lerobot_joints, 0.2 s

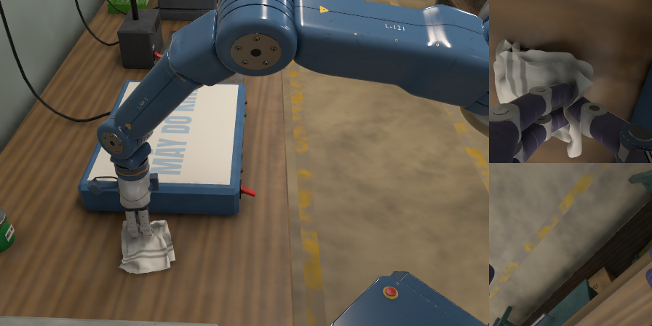R joints 117 0 66 0 -50 -90, 659 -225 942, 0 0 -100, 0 100 0, 126, tips 0 -75 146, 12 74 147, -12 74 147. L joints 117 49 71 -30 -40 121, 505 566 848, 1 1 -100, 79 -61 0, 0, tips 0 6 147, 12 -6 147, -12 -6 148. Torso joints 781. Camera -88 850 1549, 55 -52 -65, -68 -73 1
{"right_j1.pos": 117.2, "right_j2.pos": 0.0, "right_j3.pos": 66.0, "right_j4.pos": 0.0, "right_j5.pos": -50.3, "right_j6.pos": -90.0, "right_grip.pos": 100, "right_thumb_x.pos": 0.0, "right_thumb_y.pos": -74.9, "right_thumb_z.pos": 145.6, "right_index_x.pos": 11.5, "right_index_y.pos": 73.6, "right_index_z.pos": 146.7, "right_middle_x.pos": -11.5, "right_middle_y.pos": 73.6, "right_middle_z.pos": 146.7, "left_j1.pos": 116.8, "left_j2.pos": 48.6, "left_j3.pos": 71.3, "left_j4.pos": -30.3, "left_j5.pos": -39.9, "left_j6.pos": 121.0, "left_grip.pos": 0, "left_thumb_x.pos": 0.0, "left_thumb_y.pos": 6.3, "left_thumb_z.pos": 146.7, "left_index_x.pos": 11.5, "left_index_y.pos": -6.2, "left_index_z.pos": 147.5, "left_middle_x.pos": -11.5, "left_middle_y.pos": -6.1, "left_middle_z.pos": 147.8, "t1.pos": 781.3}

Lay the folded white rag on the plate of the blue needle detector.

{"right_j1.pos": 117.1, "right_j2.pos": 0.0, "right_j3.pos": 65.9, "right_j4.pos": 0.0, "right_j5.pos": -50.4, "right_j6.pos": -90.0, "right_grip.pos": 100, "right_thumb_x.pos": 0.0, "right_thumb_y.pos": -74.9, "right_thumb_z.pos": 145.6, "right_index_x.pos": 11.5, "right_index_y.pos": 73.6, "right_index_z.pos": 146.8, "right_middle_x.pos": -11.5, "right_middle_y.pos": 73.6, "right_middle_z.pos": 146.8, "left_j1.pos": 116.6, "left_j2.pos": 48.5, "left_j3.pos": 71.1, "left_j4.pos": -30.1, "left_j5.pos": -39.9, "left_j6.pos": 120.8, "left_grip.pos": 0, "left_thumb_x.pos": 0.0, "left_thumb_y.pos": -1.5, "left_thumb_z.pos": 143.2, "left_index_x.pos": 11.5, "left_index_y.pos": 0.0, "left_index_z.pos": 144.7, "left_middle_x.pos": -11.5, "left_middle_y.pos": 1.4, "left_middle_z.pos": 144.3, "t1.pos": 781.3}
